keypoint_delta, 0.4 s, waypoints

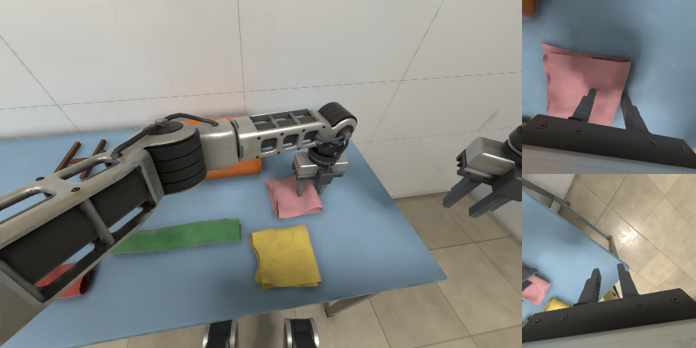R 370 313 200, 0 100 0, 85 0 -52, 30. L 129 429 319, -4 100 -1, 99 4 15, 46. Base. Head 0 49. Camera 443, 0 75 66, 100 0 0

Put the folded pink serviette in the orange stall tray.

R500500500 L499502500495499499504500501 B500500500 E500500
